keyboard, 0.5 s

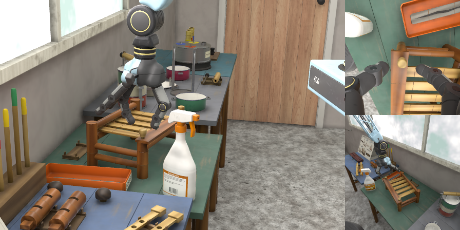R -70 477 1433, -2 100 1, -91 -2 41, 49, tips 0 -37 176, 30 123 158, 0 35 178, -30 124 157. Camera 654, 1 31 95, 100 -3 0

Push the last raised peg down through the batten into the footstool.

> a31 r10 w14 l1 z17 thumb 0 -4 0 middle 0 4 0
